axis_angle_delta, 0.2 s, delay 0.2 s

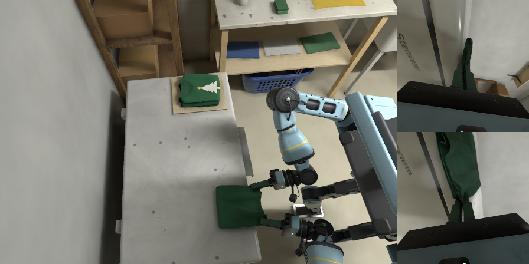R 516 -73 860, 95 5 -30, 30 4 95, 6. L 506 68 858, 96 -28 -9, 6 -14 99, 5. Base. Camera 744 237 1940, -2 -48 -88, -100 9 -3

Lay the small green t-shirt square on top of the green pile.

right rotation: -0.59 0.74 0.31 0.1; gripper: 2.5
left position: 0.0 0.0 0.0; rotation: 0.53 -0.68 -0.51 0.1; gripper: 2.5
base: 0.0 0.0 0.0
